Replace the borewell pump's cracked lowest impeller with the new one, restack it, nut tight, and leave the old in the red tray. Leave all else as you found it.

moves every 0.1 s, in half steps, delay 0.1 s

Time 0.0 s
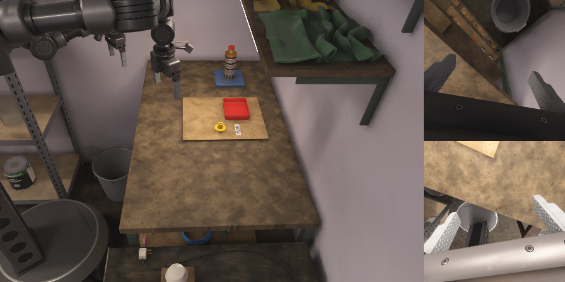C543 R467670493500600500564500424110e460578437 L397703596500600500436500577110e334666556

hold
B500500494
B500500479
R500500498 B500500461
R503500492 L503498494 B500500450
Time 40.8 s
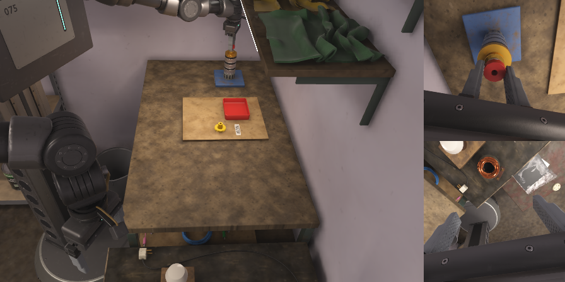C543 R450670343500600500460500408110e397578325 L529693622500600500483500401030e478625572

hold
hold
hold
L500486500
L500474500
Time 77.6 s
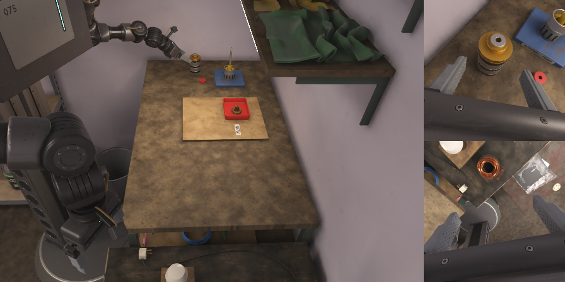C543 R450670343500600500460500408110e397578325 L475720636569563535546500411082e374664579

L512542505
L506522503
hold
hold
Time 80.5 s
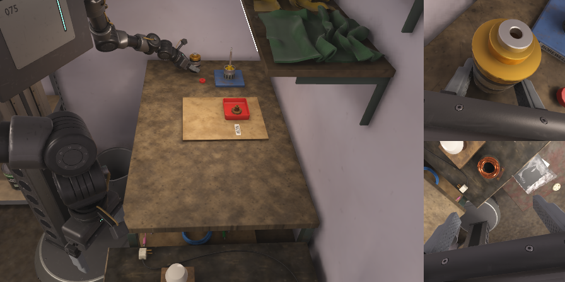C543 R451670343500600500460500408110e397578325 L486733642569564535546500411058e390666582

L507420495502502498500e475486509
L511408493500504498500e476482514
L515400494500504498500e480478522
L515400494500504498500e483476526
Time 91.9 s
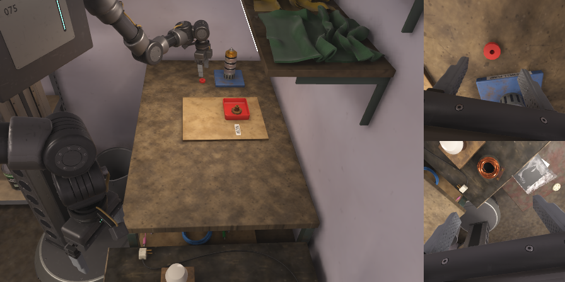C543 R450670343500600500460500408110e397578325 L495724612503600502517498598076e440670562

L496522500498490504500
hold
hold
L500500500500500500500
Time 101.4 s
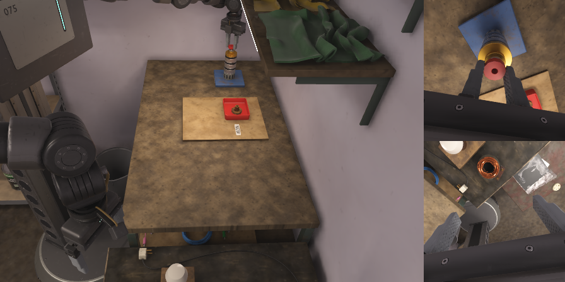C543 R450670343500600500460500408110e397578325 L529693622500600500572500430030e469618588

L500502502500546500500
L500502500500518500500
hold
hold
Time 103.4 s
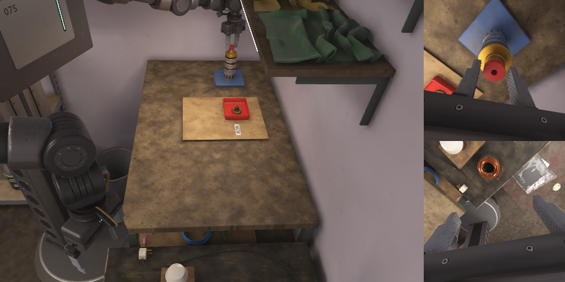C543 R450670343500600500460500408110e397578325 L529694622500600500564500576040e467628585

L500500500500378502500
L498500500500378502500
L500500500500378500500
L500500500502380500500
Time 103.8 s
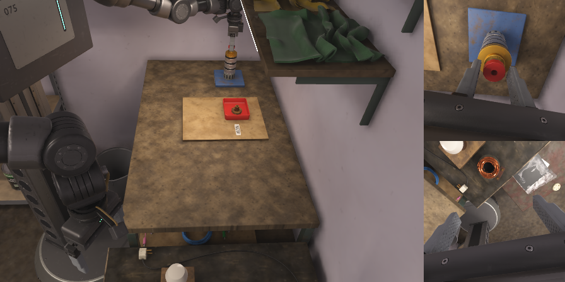C543 R450670343500600500460500408110e397578325 L529694622500600499484501599040e466635580

L500500498502380500500
L500500498500382500500
L500500500500380500500
L498500500500380502500
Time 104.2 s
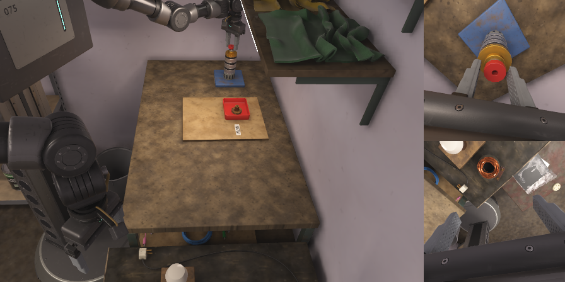C543 R450670343500600500460500408110e397578325 L529694622500600499421501562040e466639577

L500500500500380502500
L500500500500380500500
L500500500502380500500
L500500500502380500500
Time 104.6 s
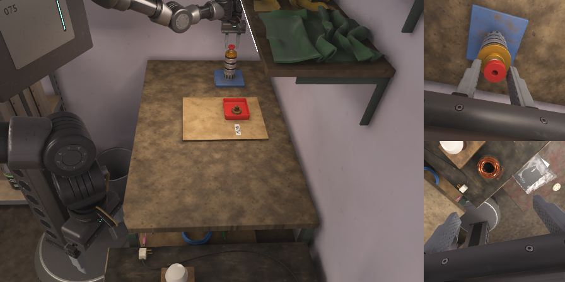C543 R450670343500600500460500408110e397578325 L529694622500600499404500471040e469639574

L500500500500380500500
L500500502500380500500
L498500500500384502500
L498498500500400502500
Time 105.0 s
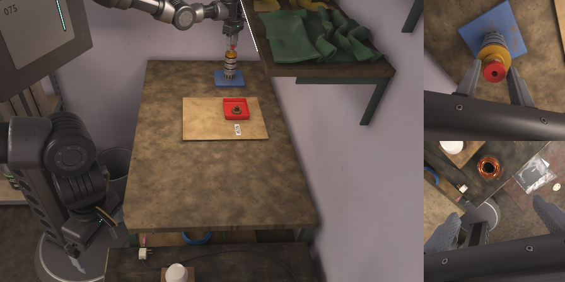C543 R450670343500600500460500408110e397578325 L529694622500600499459499409040e474633572

L500498500500422500500
L500498500502454500500
L500500500
hold
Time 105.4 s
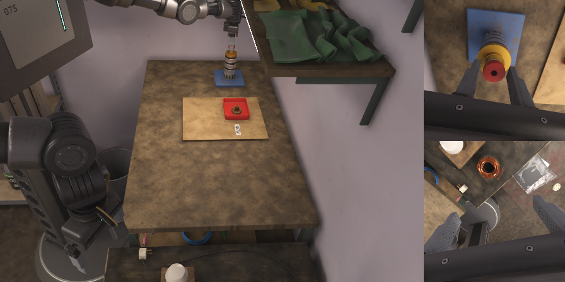C543 R450670343500600500460500408110e397578325 L529694622500600500495500400040e476629572

hold
hold
L500500500500500500460
hold
hold
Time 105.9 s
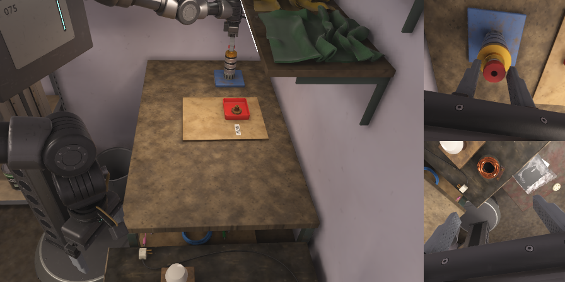C543 R450670343500600500460500408110e397578325 L529694622500600500495500400031e476629572

hold
L498498500500516500500
L500498500500542500500e488522503
L500498500500574500500
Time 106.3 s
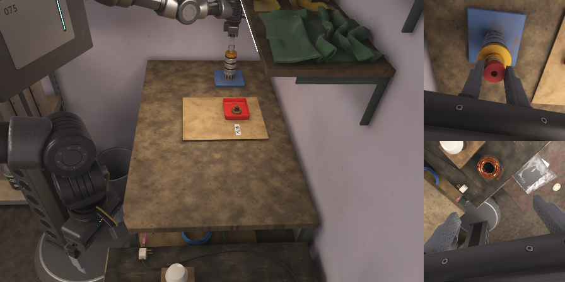C543 R450670343500600500460500408110e397578325 L529694622500600500487500401031e475631572

L500498500500600500500
L500498500498616500500
L500498500500622500500
L500498500500622500500
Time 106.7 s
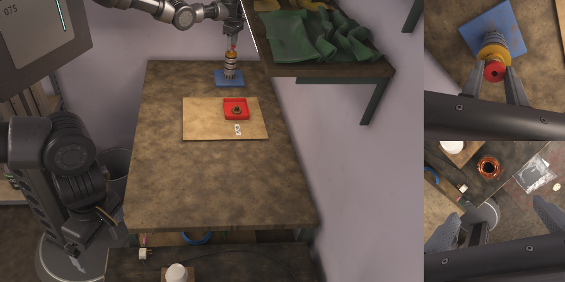C543 R450670343500600500460500408110e397578325 L529694622500600500426500433031e471637573

L500498500500620500500
L500498500500622500500
L500498500500620500500
L500498500500620500500
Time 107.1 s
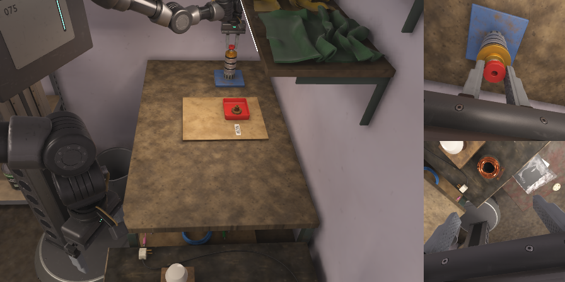C543 R450670343500600500460500408110e397578325 L529694622500600500401500513031e468640575

L500498500500620500500
L500498500500620500500
L500498500500620500500
L500498500500620500500e499472526
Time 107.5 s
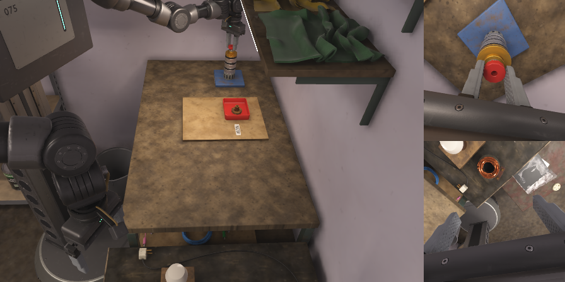C543 R450670343500600500460500408110e397578325 L529694622500600500436500577031e466639576

L500498500500620500500
L500498500500620500500
L500498500500620500500
L502498500500620500500
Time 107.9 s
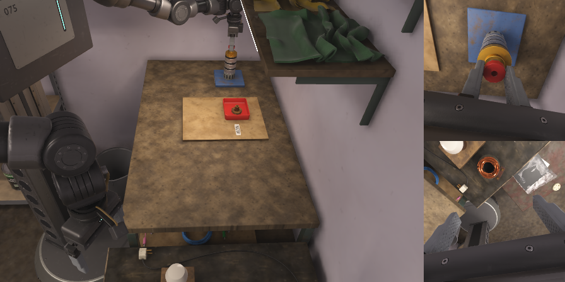C543 R450670343500600500460500408110e397578325 L529694622500600500526500597031e467631583

L502498498500620500500
L500498498500620500500
L500498498500620500500
L500498498500620500500
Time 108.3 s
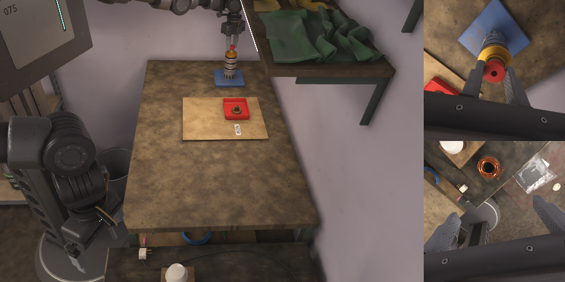C543 R450670343500600500460500408110e397578325 L529694622500600500590500544031e468623587

L500498498500620500500
L500498498500622500500e504486502
L500498498500620500500
L500498498500610500500
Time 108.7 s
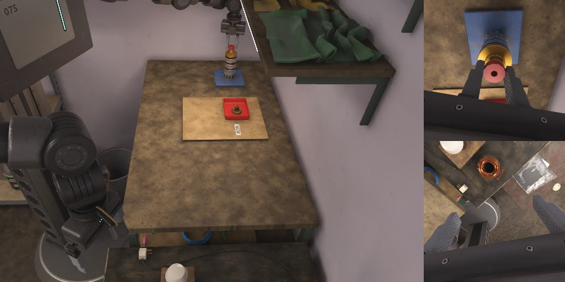C543 R450670343500600500460500408110e397578325 L529694622500600500592500461031e469619587

L500498498500594500500e498504500
L500498498500562500500
L500498498500530500500
hold
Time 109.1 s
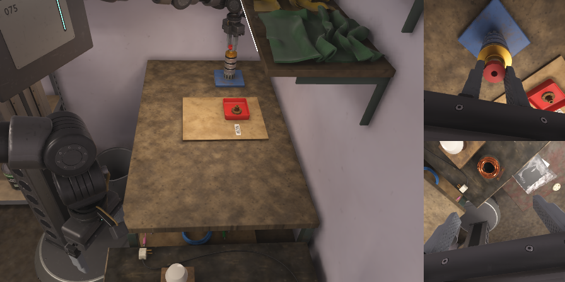C543 R450670343500600500460500408110e397578325 L529694622500600500557500418031e469620587

hold
L500498498500498500510
hold
hold
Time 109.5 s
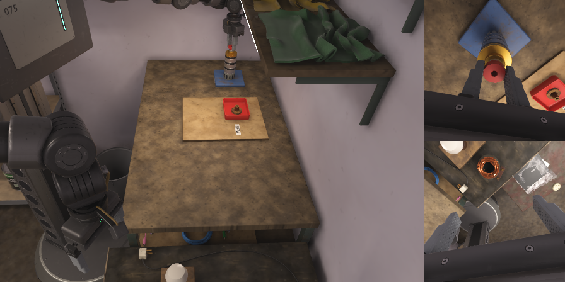C543 R450670343500600500460500408110e397578325 L529694622500600500556500417034e469620587

L498498500500500500500
L498500502500496500500
L500500502500472500500
L500500500500442500500e496512498
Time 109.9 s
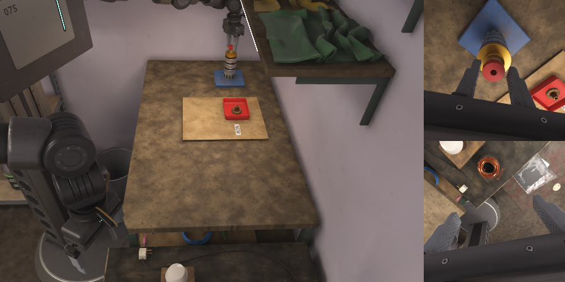C543 R450670343500600500460500408110e397578325 L529694622500600500558500419041e469620587

L500500500500412500500
L498500500500390500500
L500500500500382500500e497526492
L500500498500380500500
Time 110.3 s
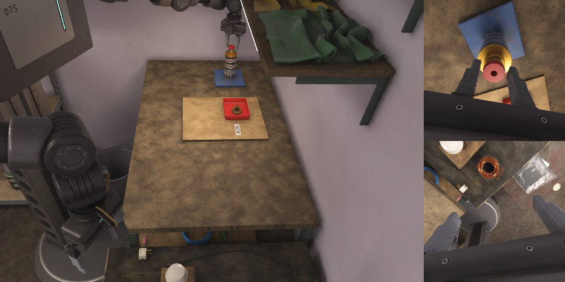C543 R450670343500600500460500408110e397578325 L529694622500600500595500470041e468624586

L498500500500380500500
L498500500500378500500e494538483
L500500500500378502500
L500500498498380502500
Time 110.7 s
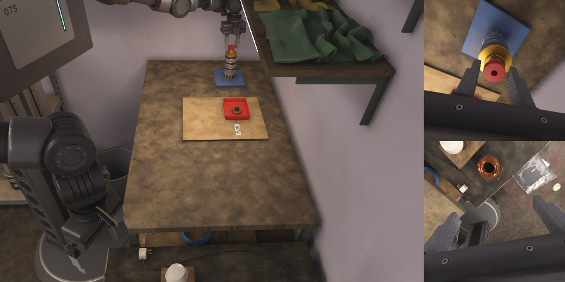C543 R450670343500600500460500408110e397578325 L529694622500600500585500552041e467631583

L500500500500380500500
L498500500502380500500
L498500500500380500500
L500500500500380500500
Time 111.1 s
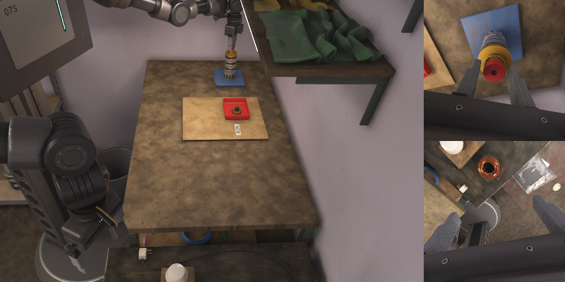C543 R450670343500600500460500408110e397578325 L529694622500600500516500599041e466638578

L500500500500380500500
L500500498500380502500
L500500500500380502500
L500498500502380502500
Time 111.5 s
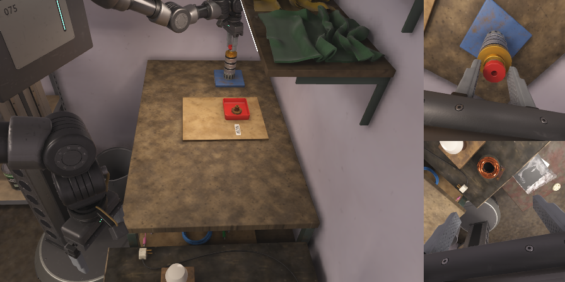C543 R450670343500600500460500408110e397578325 L529694622500600499445501583041e467640576

L500500500502380500500
L500500500500380500500
L500500500500380500500
L500498500500378500500
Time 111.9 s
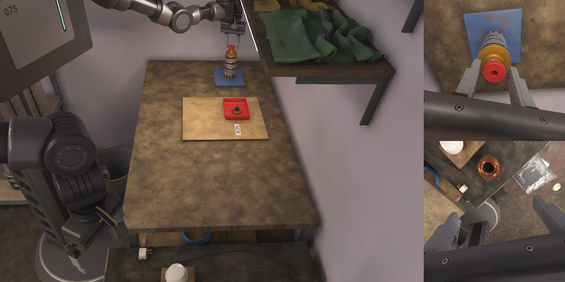C543 R450670343500600500460500408110e397578325 L529694622500600499400500503041e470637573

L500500500500378502500
L500500500500380502500
L498498500502382502500
L498498500502384500500
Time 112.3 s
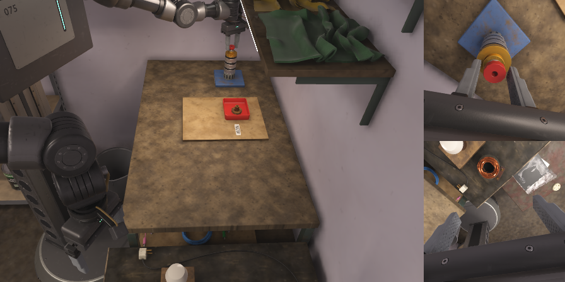C543 R450670343500600500460500408110e397578325 L529694622500600499433499426041e476630572

L500498500500398500500
L500500500500420500500
L500500500500456500500
L500500500500484500500
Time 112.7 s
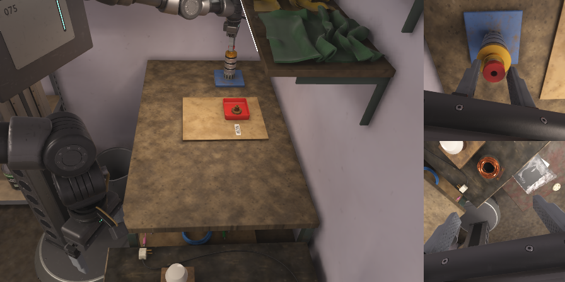C543 R450670343500600500460500408110e397578325 L529694622500600500492500400041e478623572

hold
hold
L498498500500500500460
hold
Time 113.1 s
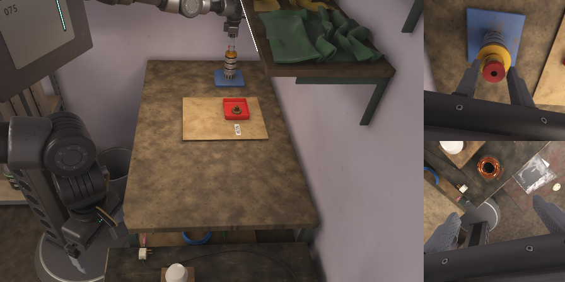C543 R450670343500600500460500408110e397578325 L529694622500600499495499400041e478623573

L500500500
hold
hold
hold
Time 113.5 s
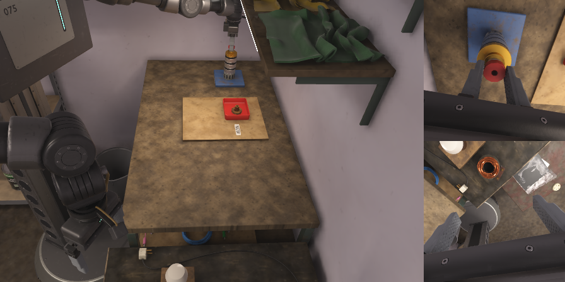C543 R450670343500600500460500408110e397578325 L529694622500600500495500400031e478623573

L500500500500506500500
L500500500500530500500
L500500500500558500500
L500500500500588500500
L500500500500608500500
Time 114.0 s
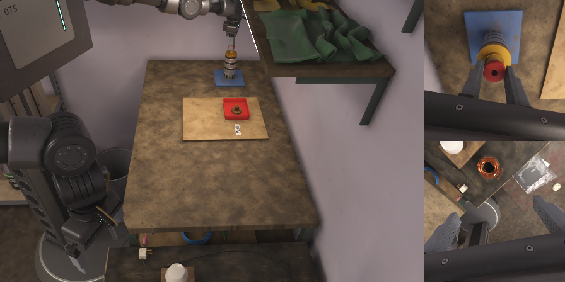C543 R450670343500600500460500408110e397578325 L529694622500600500475500403031e478625572

L500500500500618500500
L500500500500620500500
L500500500500622500500
L500500500500620500500
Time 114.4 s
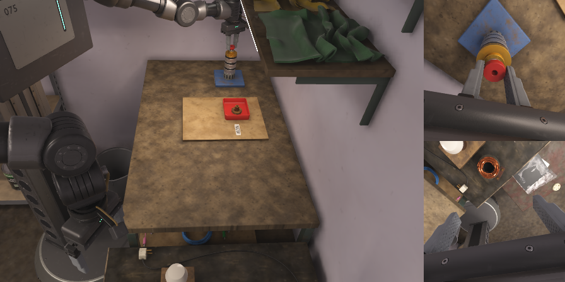C543 R450670343500600500460500408110e397578325 L529694622500600500408499460031e473634573

L500500498500620498500
L500500498500620498500
L500500498500620498500
L500500500500620498500
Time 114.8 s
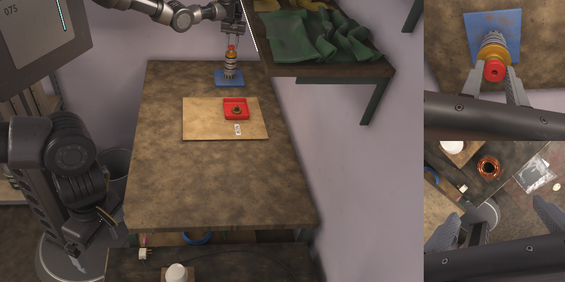C543 R450670343500600500460500408110e397578325 L529694622499600500410500543031e469639574

L500500500500620500500
L500500500498620500500
L500500500498620500500
L500500500498622500500
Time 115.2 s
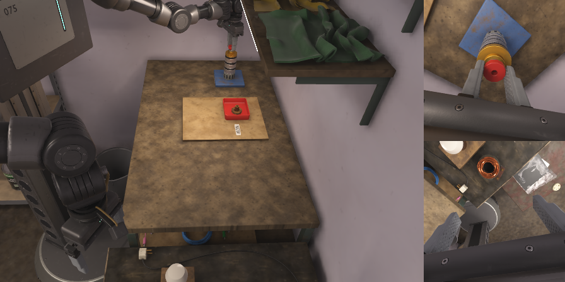C543 R450670343500600500460500408110e397578325 L529694622500600500473500596031e467639576

L500500500498620500500e495478524
L500500500498620500500
L500500500498622500500
L500500500498620500500
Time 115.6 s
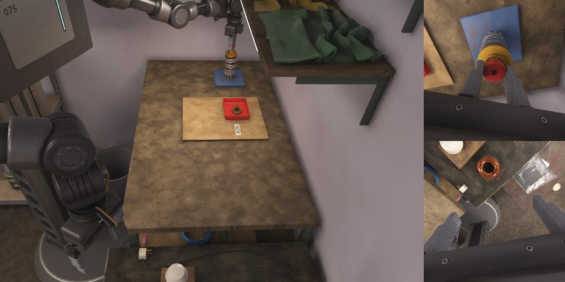C543 R450670343500600500460500408110e397578325 L529694622500600500546500589031e466636580

L500500500498620500500
L500500500498620500500
L500500500500620500500
L500500500500620500500
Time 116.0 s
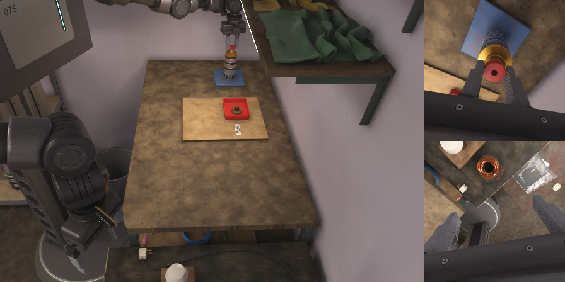C543 R450670343500600500460500408110e397578325 L529694622500600500599500514031e467626586

L500500500500620500500
L500500500500618500500
L500500500500602500500
L500500500500580500500
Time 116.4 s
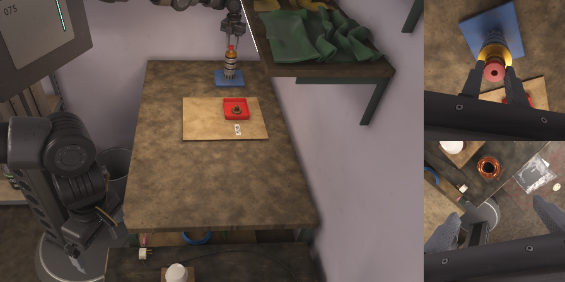C543 R450670343500600500460500408110e397578325 L529694622500600500582500443031e468621587

L500500500500548500500
hold
hold
hold
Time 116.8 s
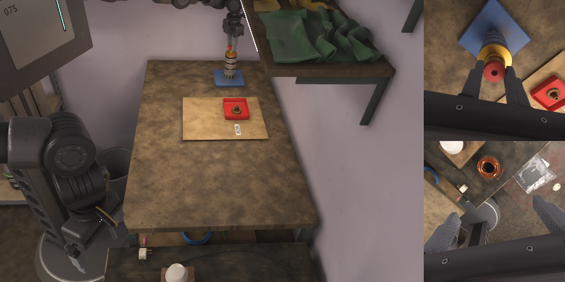C543 R450670343500600500460500408110e397578325 L529694622500600500556500417031e469619587

L500500500500500500510
L500500500500500500509
hold
hold
L500500500500484500500
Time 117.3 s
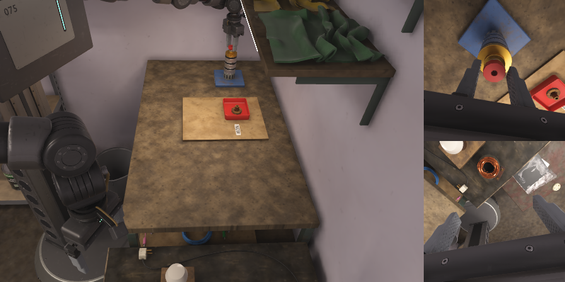C543 R450670343500600500460500408110e397578325 L529694622500600500556500417040e469619587

L500500500500456500500e496512498
L500500500500426500500
L500500500500400500500
L500500500500386502500
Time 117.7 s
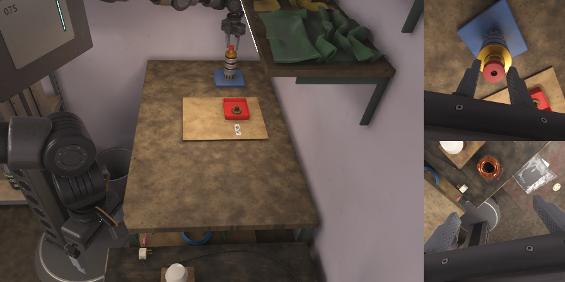C543 R450670343500600500460500408110e397578325 L529694622500600500587500451040e468622587

L500500500500380502500e493528491
L500498498500378500500
L498500500500378500500
L498500500500380500500
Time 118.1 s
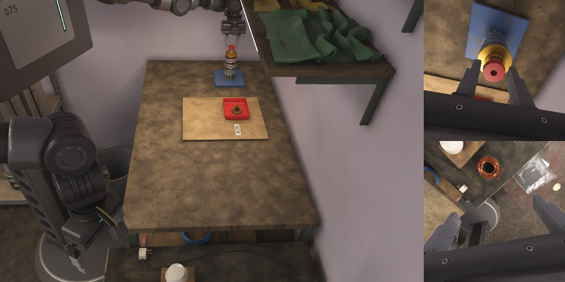C543 R450670343500600500460500408110e397578325 L529694622500600500594500534040e467628585

L500500500500382500500
L500500500500380502500
L500500498500380502500
L500500500500378502500
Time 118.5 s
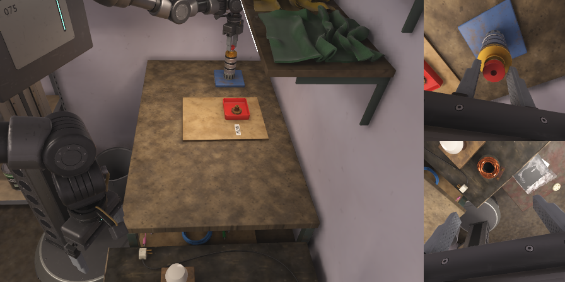C543 R450670343500600500460500408110e397578325 L529694622500600499537501593040e466635580

L498500500502380500500
L500500500502380500500
L500500498500380500500
L500498500500380500500
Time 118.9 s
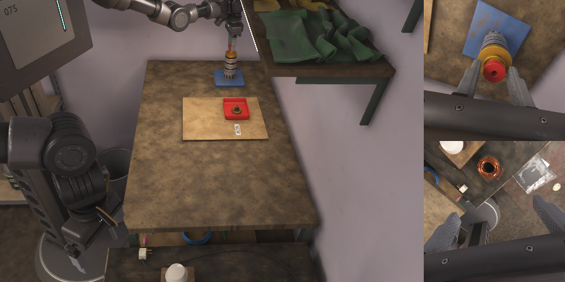C543 R450670343500600500460500408110e397578325 L529694622500600499454501589040e467639576

L500500500500380502500
L500500500500378502500
L500500500502380500500
L500500500502382500500
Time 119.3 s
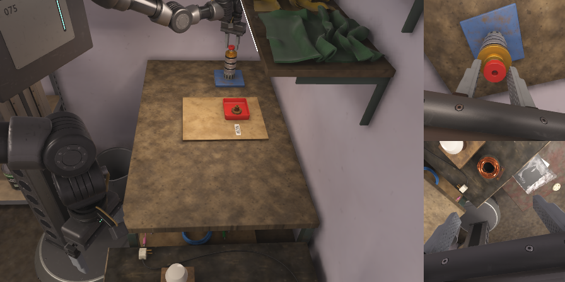C543 R450670343500600500460500408110e397578325 L529694622500600500403500523040e469639574

L500500500500380500500
L498498500500380500500
L498500500500380502500
L500500500500380502500
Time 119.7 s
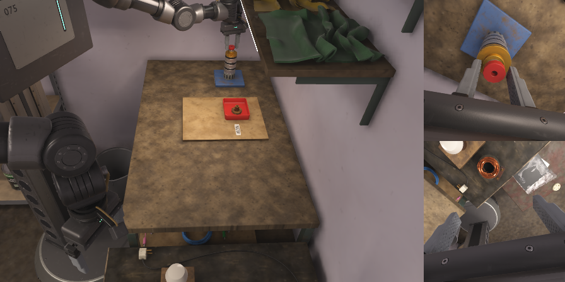C543 R450670343500600500460500408110e397578325 L529695622500600500418500442040e473634572

L500498502500380500500
L500498500502390500500
L498498500500408502500
L500500500500438502500
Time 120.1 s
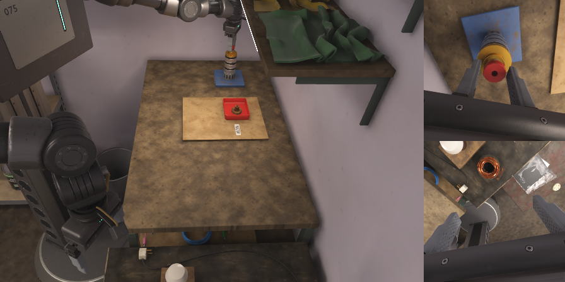C543 R450670343500600500460500408110e397578325 L529694622500600500482500402040e478625572

L500500500500470500500
hold
hold
hold
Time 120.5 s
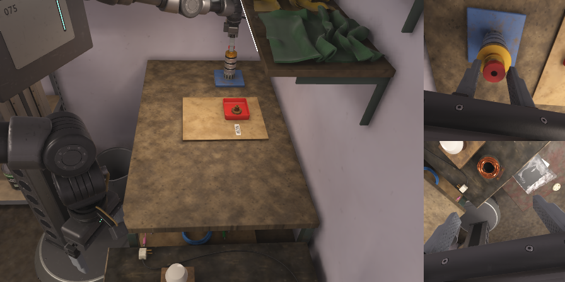C543 R450670343500600500460500408110e397578325 L529695622500600500495500400040e478623573

L500498500500502500460
hold
hold
hold
L498500500500514500500
